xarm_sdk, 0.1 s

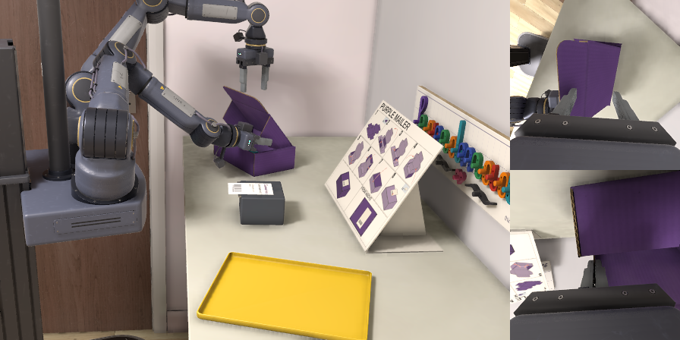R 585 77 953, 95 19 -26, -19 98 2, 2. L 585 199 1095, -1 0 -100, 98 22 -1, 68. Base. Camera -141 -1544 1518, 37 86 -35, 93 -38 4
right.set_servo_cartesian([585.3, 77.1, 953.2, 175.5, 75.0, -173.1])
right.set_gripper_position(16)
left.set_servo_cartesian([585.1, 199.0, 1095.3, -179.7, -0.1, 102.6])
left.set_gripper_position(524)
base.move(0.0, 0.0, 0.0)

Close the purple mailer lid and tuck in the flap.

right.set_servo_cartesian([585.0, 77.2, 953.0, 175.0, 75.0, -173.6])
right.set_gripper_position(23)
left.set_servo_cartesian([566.2, 197.8, 1074.4, -179.8, 0.0, 102.7])
base.move(0.0, 0.1, 0.0)
